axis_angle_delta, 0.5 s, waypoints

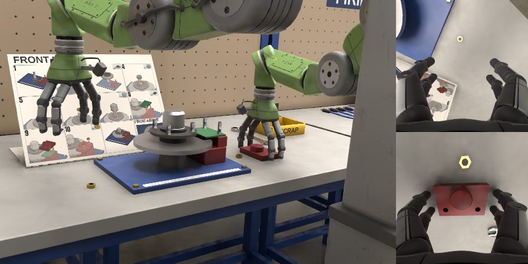R 519 -263 19, 0 0 -100, 100 0 0, 118, tips 18 -67 147, 18 67 147, -18 67 146, -18 -66 146. L 523 290 143, 0 0 -100, -50 86 0, 105, tips 19 61 147, 18 -60 147, -18 -61 147, -18 61 147. Base. Camera -407 579 364, 81 -54 -24, -55 -84 5

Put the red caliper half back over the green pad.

right position: 0.0 0.0 -0.4; rotation: -0.01 -0.53 -0.85 0.6; gripper: 11.8; thumb: 0.0 0.2 0.0; index: 0.0 0.0 0.0; middle: 0.0 -0.2 0.0; ring: 0.0 0.2 0.0
left position: -0.1 0.1 0.0; rotation: 0.05 0.02 -1.00 0.5; gripper: 10.6; index: 0.0 0.0 0.0; middle: 0.0 -0.1 0.0; ring: 0.0 0.0 0.0
base: 0.0 0.0 0.0
